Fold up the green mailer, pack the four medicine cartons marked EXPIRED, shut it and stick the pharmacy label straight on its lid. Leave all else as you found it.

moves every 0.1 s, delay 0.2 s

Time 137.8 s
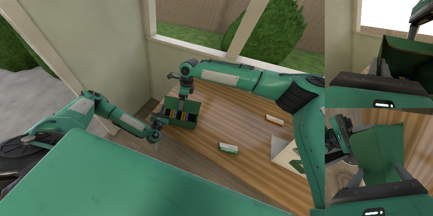C552 R529619354493597478527523593095e599556304 L501637361527492596596500473010e408602337

L484500472493502505500e484496495
L476499484485504509500e468477497
L470497504475507515500e451452497
L473497517471509519507e449438497
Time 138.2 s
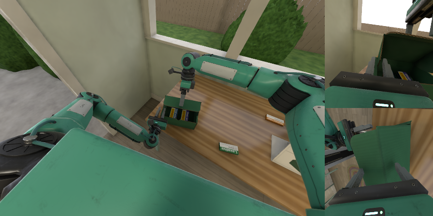C552 R529618354490595470526531591095e598556304 L497637352529498596596502472022e404602335

L481498523470509521500e461438497
L490500524472509521507e477446500
L495500525473510520500e491451504
L496501525474510520508
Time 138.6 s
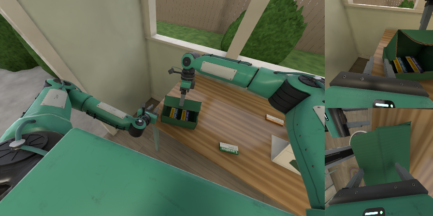C552 R529618354490595471526531591095e599556304 L486637359533549581588514456036e383574334

L495500524474509519500
L495499524474509519500
Re498502501 L498499525476511519507e525475517
L502501527477516518500
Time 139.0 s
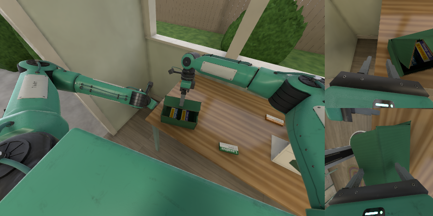C552 R529618354490595471526531591095e598556304 L484638369525580554577517439044e384560336

L510503531481523513507
L520506534487530505500
L526509537491535499507
L528511537493538496500
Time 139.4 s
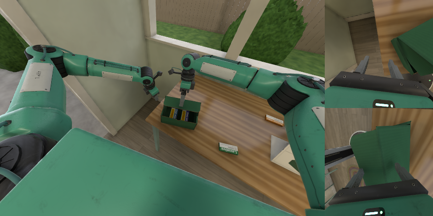C552 R529619354490595471526531591095e598557304 L486640385512598517550509414058e400553346

L532511531495536494505
L538513521497531492500
L547515506498524490500e542527509
L555516489499515487500e536526506
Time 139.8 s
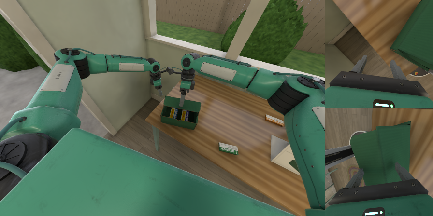C552 R529619354490595471526531591095e599557304 L497644399522598499505498400070e412560350

L556515480499509486500e528526502
L549513480500506487500e525525501
L539511483500504490500
L528508487500503493500
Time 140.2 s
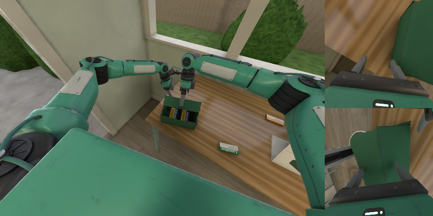C552 R528618354490595471526531591095e598557304 L522650397540591488477497403070e428572353

L517504492500502496500
L507501495500501498500
hold
hold
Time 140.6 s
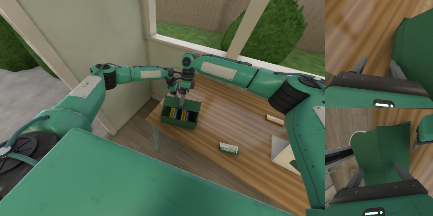C552 R528618354490595471526531591095e598557304 L532654393547587486473499404070e432576352

hold
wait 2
R502499498
hold
hold
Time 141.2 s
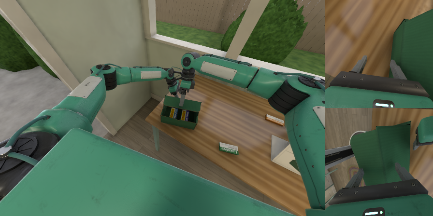C552 R528618354490595471526531591095e598557304 L533654393548587486473499404070e432577352

hold
R499511494508499497500 L499499496
R498523490516499495495e513497494 L498499493500499500500
R499525488521499494500 L497498491
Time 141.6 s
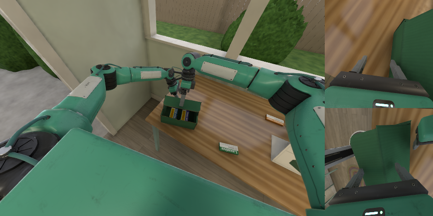C552 R529618354491596472526529592095e600557303 L533654393548587486473499404070e432577352

R499521489524500494495 L498498491
R499518493525500494500 L499499495
R500514497524500494489
R501510501523500494500
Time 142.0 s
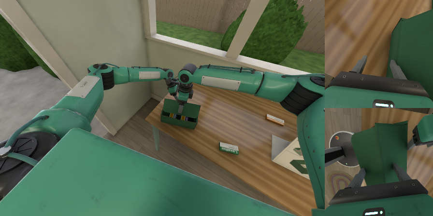C552 R528627350500600500527500596085e605554301 L532653390548587486474499403070e429576352

R502507504520500494486
R502505505516500495500 L500499499
R502503505512500497490
R502501506510500498490
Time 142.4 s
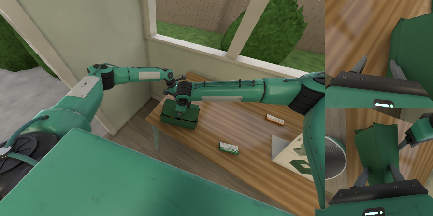C552 R528632351510593536525463589060e605552301 L532653390548587486474499403070e429576352

R502500505507500498497
R502500503504500498500
hold
hold
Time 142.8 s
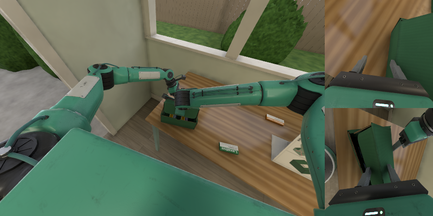C552 R528633353512587547524451584048e604553302 L532653390548587486474499403070e429576353

R501507498507500498500
R501513496513500496500e493509504
R500515494513500496503e491511504 Le504501500
R499513495510500497509
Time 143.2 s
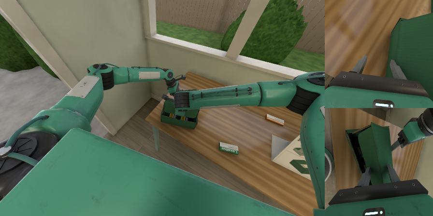C552 R529635352514583554522444580049e602554302 L532653390548587486474499403070e429576352

R499511493503500499500
R499510491496500501512
R498508489489500503500
R498506487484500504505 L499496500
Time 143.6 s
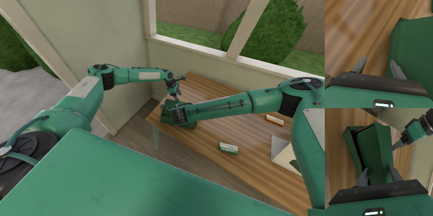C552 R528641349517577562520436574068e601559303 L532654390548587486474499403070e429577352

R498506487480500505500 L492481507501499500500
R498507489478500506500 L485466515503499499495e488482502
R498508490476501506500 L486466518509500498500
R498509491475500507500 L492475518517499497491
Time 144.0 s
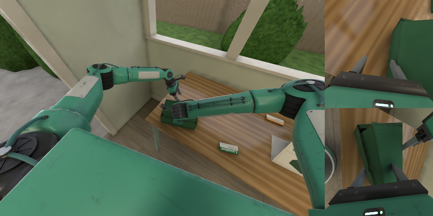C552 R527643345512589545523454585076e603559302 L530651391548587487474499403070e427575352

R499511494476500507500 L497484519524498495500
R500511497480500506500 L501488519528498493494
R500507498488500503500e496510501 L502490517528498493500
R500502498496500501497e498501501 L503489516527498494494
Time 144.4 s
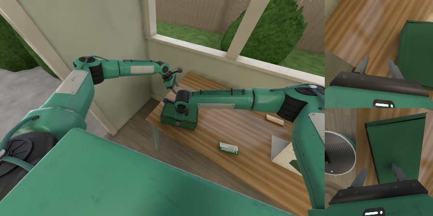C552 R526648342502599511526489596075e604563301 L526640400552585508477523406060e419567352

R502491497 L503489514526499494500
R504476495 L503489513526499494500e488534491
R510467490500500500476 L503488514526498494493e489553486
R522468477 L501487515528497493500e492558482
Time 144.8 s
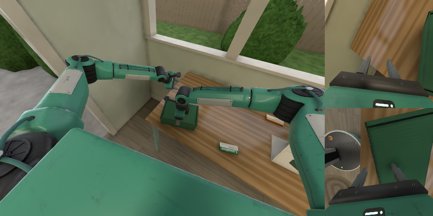C552 R526647342499600500527500596072e604563301 L527635408559569541483561423048e413567350

R532472467500500500473 L501486516530497493494e497559479
R537474462 L503484515530498493500
R536476462500500499473 L501487513527498494500
R531479467 L499493507516498496500
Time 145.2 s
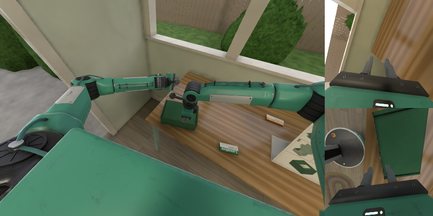C552 R535634333499600501527500596027e616555295 L528630414563541566492588453035e409590343

R524483473499500500500
R519488480
R514492486e513493486
R506495493
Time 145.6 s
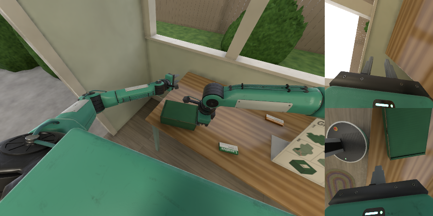C552 R547625319499600501526499596000e630549283 L528627418564520574497597476035e410604337

R501498497
hold
hold
hold
